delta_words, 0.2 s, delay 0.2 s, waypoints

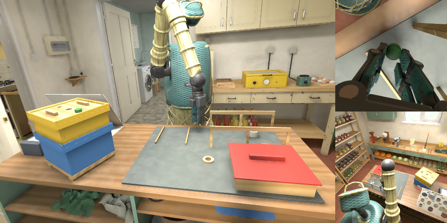R 147 419 989, 0 100 -1, 55 -1 -84, 26. Base. Camera 497, -2 34 94, 100 7 0

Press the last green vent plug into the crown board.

R left 85 up 56 near 23 tipaway 1 cw 1 close 9 B500500500
